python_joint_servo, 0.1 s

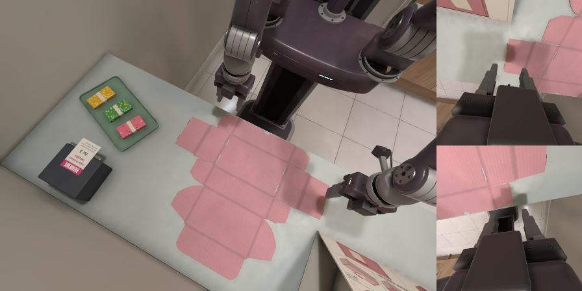R joints -8 15 19 127 0 20 7, 339 -149 942, -1 0 -100, 0 -100 0, 54. L joints 7 31 11 103 0 35 -7, 458 239 948, 0 0 -100, 0 -100 0, 50. Torso joints 718. Base. Camera 687 -45 1488, -35 -12 -93, -47 88 7
right.servo_j([-0.138, 0.256, 0.326, 2.208, 0.007, 0.357, 0.131])
right.gripper.move(0.054)
left.servo_j([0.124, 0.543, 0.188, 1.789, -0.001, 0.619, -0.122])
left.gripper.move(0.050)
torso.move(0.718)
base.move(0.000, 0.000, 0.000)

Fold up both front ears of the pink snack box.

right.servo_j([-0.045, 0.356, 0.356, 2.134, 0.002, 0.293, 0.033])
right.gripper.move(0.013)
left.servo_j([0.068, 0.464, 0.270, 1.946, 0.000, 0.462, -0.059])
left.gripper.move(0.010)
